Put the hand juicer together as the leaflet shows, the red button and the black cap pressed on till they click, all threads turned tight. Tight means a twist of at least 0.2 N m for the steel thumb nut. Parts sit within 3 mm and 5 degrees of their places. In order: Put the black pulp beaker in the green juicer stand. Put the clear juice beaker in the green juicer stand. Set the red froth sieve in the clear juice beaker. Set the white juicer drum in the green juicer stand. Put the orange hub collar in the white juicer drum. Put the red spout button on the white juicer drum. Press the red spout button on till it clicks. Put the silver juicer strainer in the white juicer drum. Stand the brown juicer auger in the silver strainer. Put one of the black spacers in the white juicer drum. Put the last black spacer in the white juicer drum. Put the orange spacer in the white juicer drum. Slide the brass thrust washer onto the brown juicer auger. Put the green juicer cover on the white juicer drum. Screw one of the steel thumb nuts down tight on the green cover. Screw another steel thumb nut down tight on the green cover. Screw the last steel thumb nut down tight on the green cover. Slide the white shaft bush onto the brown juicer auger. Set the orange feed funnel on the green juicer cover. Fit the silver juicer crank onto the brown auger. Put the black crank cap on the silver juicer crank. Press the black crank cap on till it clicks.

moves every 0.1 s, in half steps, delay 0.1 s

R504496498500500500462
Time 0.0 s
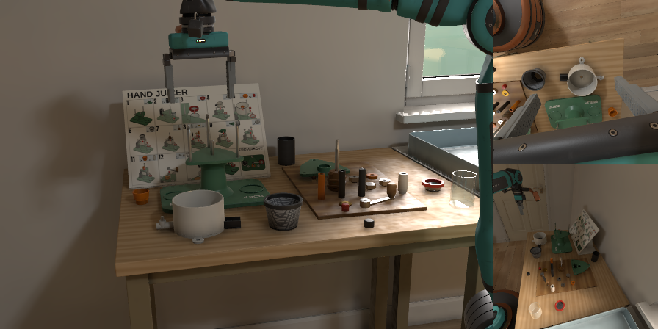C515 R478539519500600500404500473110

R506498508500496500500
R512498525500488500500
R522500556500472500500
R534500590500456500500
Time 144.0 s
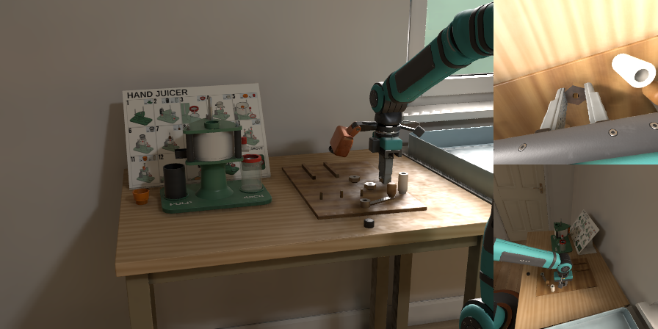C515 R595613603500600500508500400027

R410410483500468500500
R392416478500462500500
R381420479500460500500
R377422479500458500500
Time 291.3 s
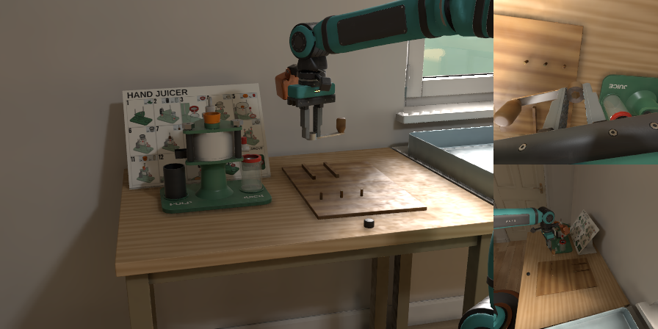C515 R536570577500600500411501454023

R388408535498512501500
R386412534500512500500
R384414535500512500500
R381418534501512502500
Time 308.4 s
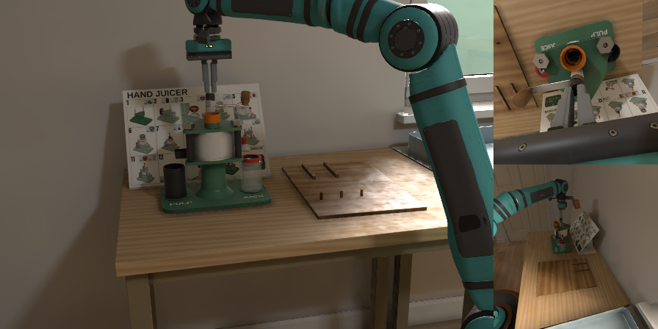C515 R478548595500600500402500482007

R502530499
R502534499
R500526500
R500516500
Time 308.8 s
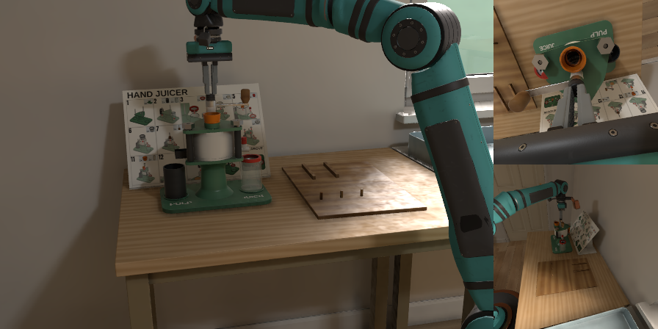C515 R478548595499600501402499482007

R497508499
R499500498
R501498497
hold
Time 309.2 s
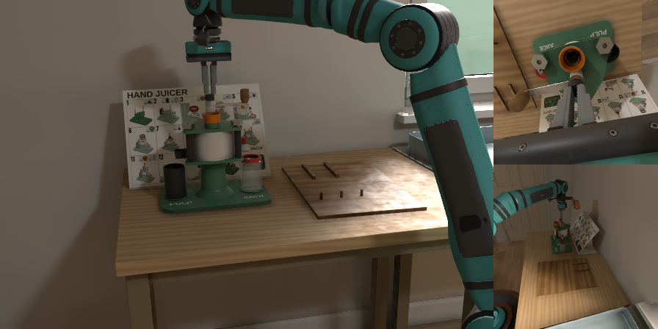C515 R477548595500600500402500482007

hold
hold
R502484499
R503468496
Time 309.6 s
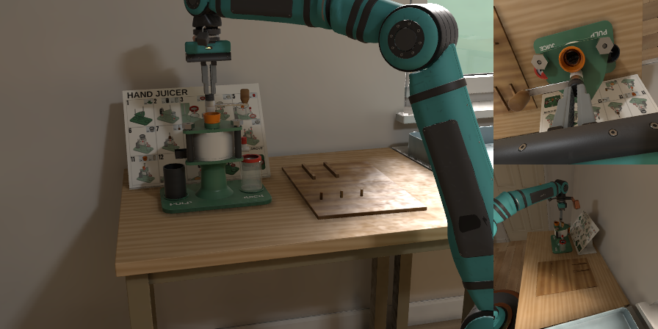C515 R477548595500600500402500482007

R504436489
R508410479500500500540
R509396458500500500540
R513400443500500500540
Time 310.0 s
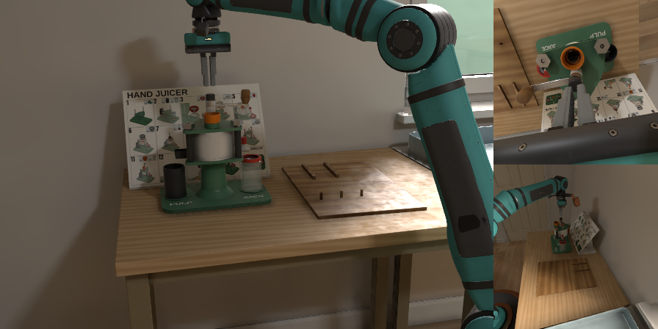C515 R477541594500600500402500482013

R512422441500498500526
R512444450
R508468470
hold
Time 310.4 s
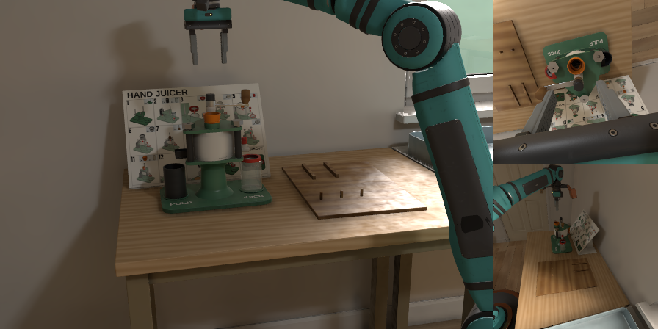C515 R479527585500600500402500482060

hold
hold
hold
R503508505500500500478
R501520515
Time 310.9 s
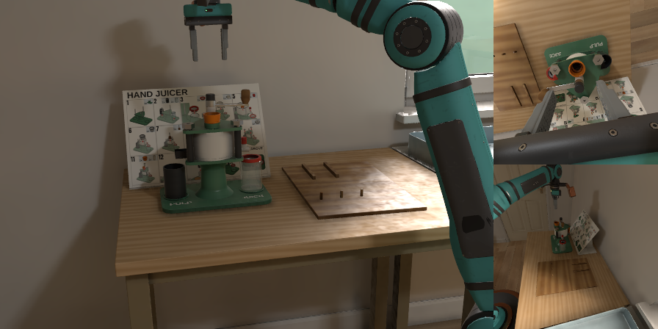C515 R479526584500600500402500481060

R499546531
R496568544
R494582549
R495588546
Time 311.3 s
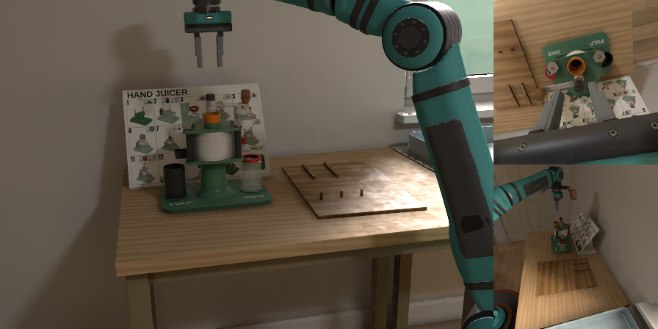C515 R478532588500600500402500481038

R498580534
R500568520
R502556508
R502548504
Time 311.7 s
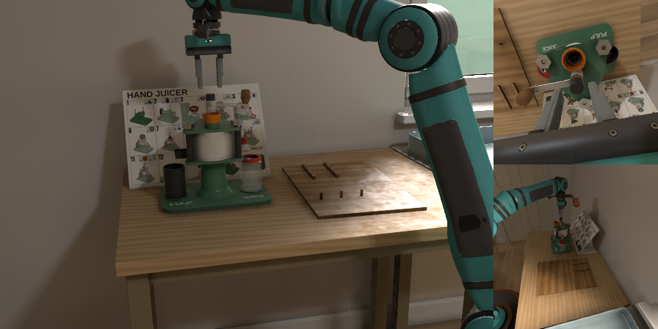C515 R477547594500600500402500481038

R503542501
R504536498
R504522498
hold
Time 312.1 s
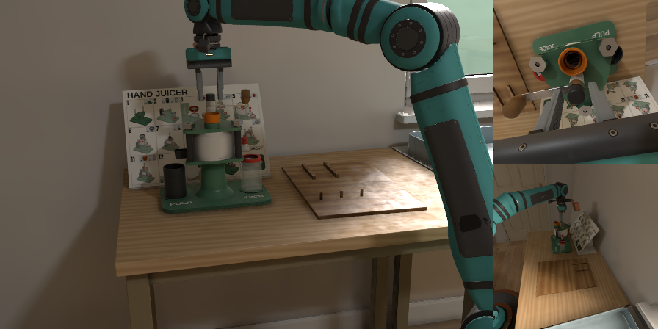C515 R477553595500600500402500481038

hold
hold
R502498499500500500481
hold
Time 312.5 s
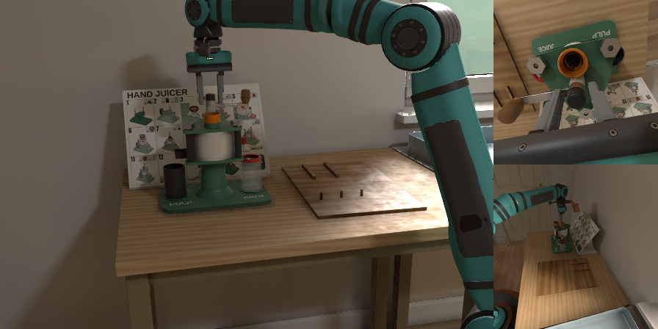C515 R478555595500600500402500481038

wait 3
R501496497501500502496
hold
hold
R499496498
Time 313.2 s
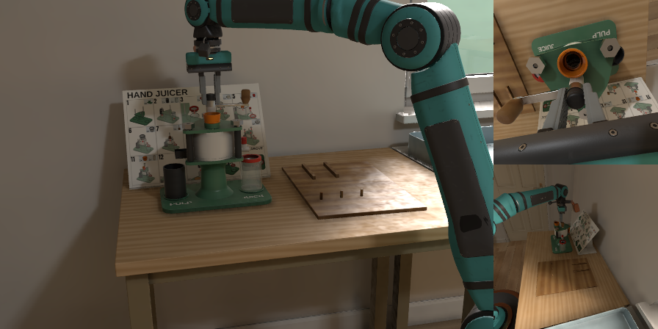C515 R477555595500600500402500481023

R496496497
hold
R496496497
hold
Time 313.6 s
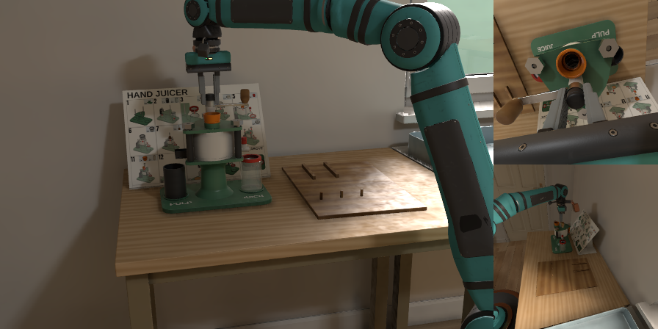C515 R477555595500600500402500481023

hold
hold
hold
R504496498
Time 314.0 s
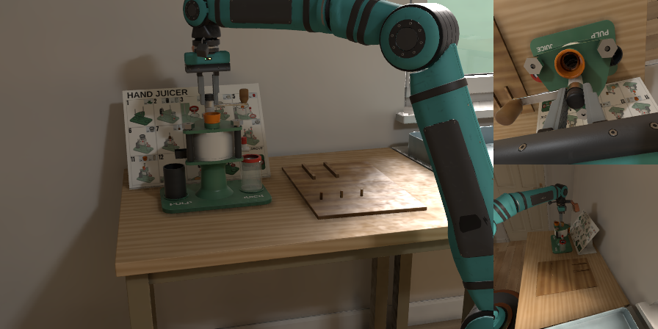C515 R476555595500600500402500481023

R506496499
hold
hold
R504496498500500500512
hold
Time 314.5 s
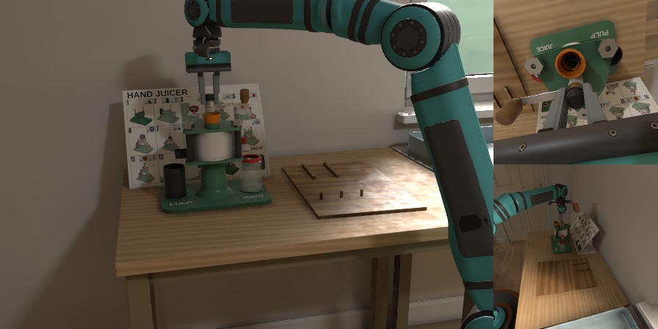C515 R477555595500600500402500481023

hold
hold
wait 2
R504486498
R504470498
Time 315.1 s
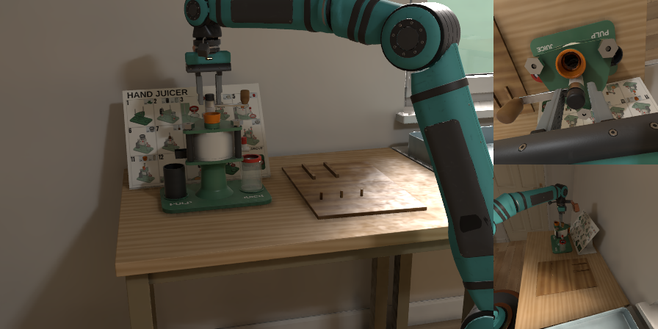C515 R477555595500600500402500481035

R504442498
R503418496
R505398487
R508390474500500500525
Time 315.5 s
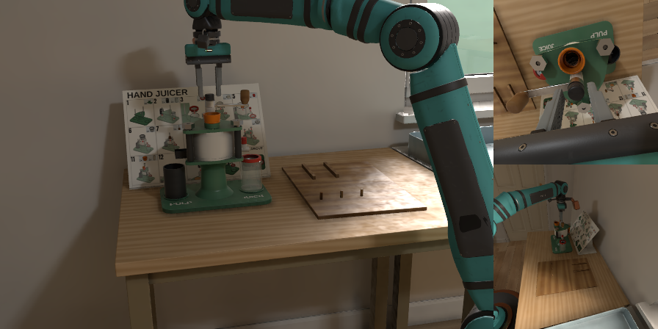C515 R477548595500600500402500481035

R512394455
R515408442
R514430445
R513452456
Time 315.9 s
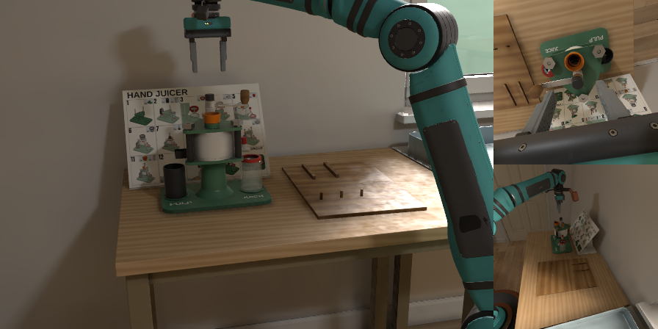C515 R478530588500600500402500481060

R508474474
hold
hold
hold
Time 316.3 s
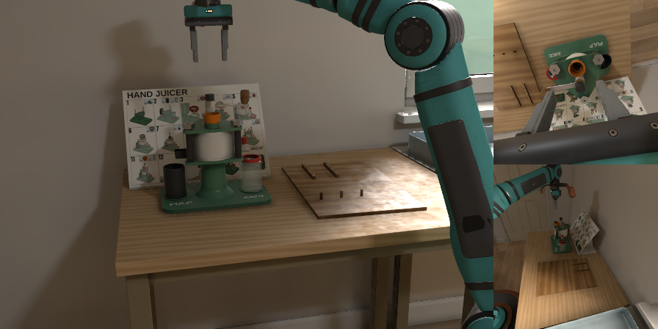C515 R479526584500600500402500481060

hold
hold
hold
hold
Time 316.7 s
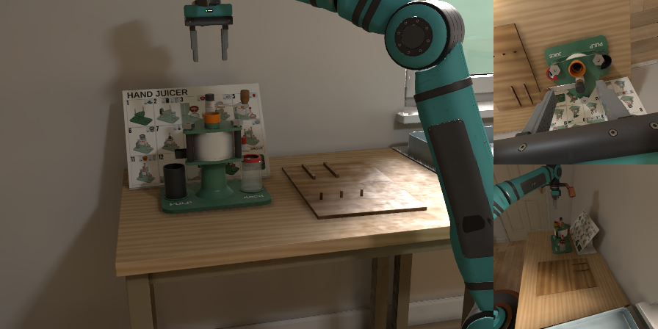C515 R479526584500600500402500481060

hold
hold
hold
hold
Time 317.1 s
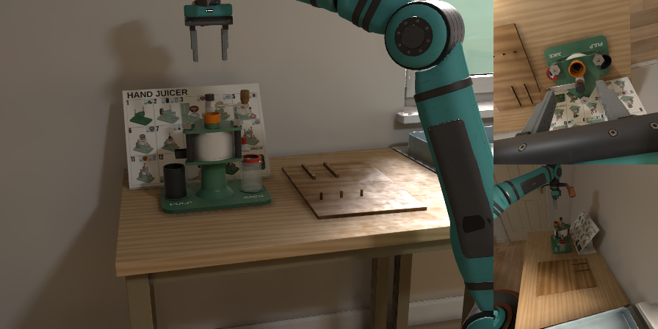C515 R479526584500600500402500481060

done
